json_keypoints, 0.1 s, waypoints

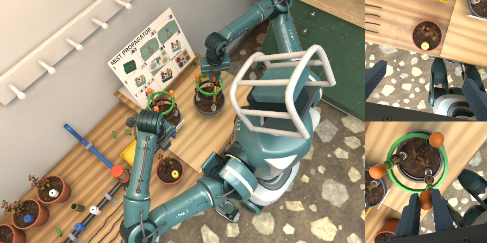R 344 -104 338, 0 -1 -100, -68 -73 0, 18. L 279 281 422, 0 0 -100, 0 -100 0, 110. Base. Camera -17 431 1258, 33 -29 -90, -77 -64 -7
{"right": {"points": [343.9, -102.8, 458.1, 357.0, -89.7, 338.0, 331.2, -117.5, 338.1]}, "left": {"points": [279.4, 280.7, 542.4, 279.6, 215.5, 422.5, 279.3, 345.5, 422.3]}, "base": [0.0, 0.0, 0.000]}

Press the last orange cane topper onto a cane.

{"right": {"points": [328.5, -94.7, 453.2, 333.7, -86.4, 333.2, 320.2, -101.1, 333.2]}, "left": {"points": [279.2, 279.8, 542.7, 279.4, 214.7, 422.7, 279.1, 344.7, 422.6]}, "base": [0.5, -0.6, 0.000]}
